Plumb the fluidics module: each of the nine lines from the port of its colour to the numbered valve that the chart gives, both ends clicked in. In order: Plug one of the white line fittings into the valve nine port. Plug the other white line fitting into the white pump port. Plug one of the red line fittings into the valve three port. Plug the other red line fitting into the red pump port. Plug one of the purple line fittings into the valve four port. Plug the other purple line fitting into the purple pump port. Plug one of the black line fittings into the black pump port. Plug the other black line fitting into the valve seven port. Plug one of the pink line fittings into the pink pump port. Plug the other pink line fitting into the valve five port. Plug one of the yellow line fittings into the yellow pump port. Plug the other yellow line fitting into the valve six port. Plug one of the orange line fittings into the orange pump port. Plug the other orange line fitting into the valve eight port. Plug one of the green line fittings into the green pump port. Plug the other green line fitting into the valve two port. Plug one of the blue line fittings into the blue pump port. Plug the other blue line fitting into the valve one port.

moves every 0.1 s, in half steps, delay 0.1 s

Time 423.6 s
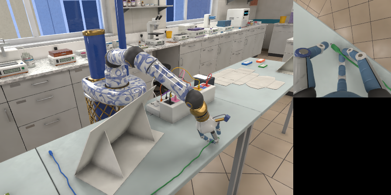C526 R570644429546588512439540432027t500453647i507504647m492504647e484552466

R500496500505498495500
hold
hold
R498500500t500511500
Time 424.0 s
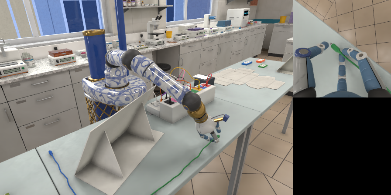C526 R570643429549586516442545432027t500453647i508505647m492504647e481555464

Rt500504503
Rt500504503
Rt500505503
Rt500508501
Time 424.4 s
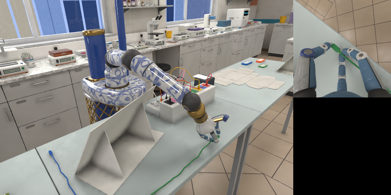C526 R570643429549586516442545432023t500459649i508504647m493504647e480555464

Rt500510500
Rt500511499
Rt500511499
Rt500510499
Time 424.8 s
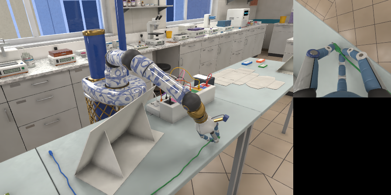C526 R570643429549586516442545432015t500471650i508505647m493504647e480555464

Rt500510498
Rt500511498i499499500
Rt500511498i498498500
Rt500510498i497497500m501500500
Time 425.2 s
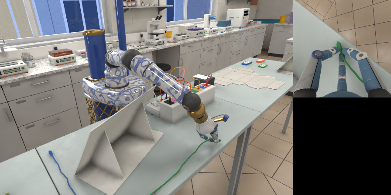C526 R570643429549586516442545432007t500484648i508505647m492504647e480555464

Rt500511496i496497499
Rt500511495i496496498m502499499
Rt500510494i497496497m503498498
Rt500508495i500495498m504496498
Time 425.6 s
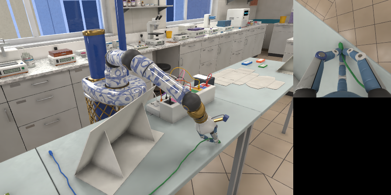C526 R570643429549586516442545432003t500490647i507506648m492505647e480555464

Rt500506495i502495498m504495497
Rt500503496i502493498m504494497
hold
hold
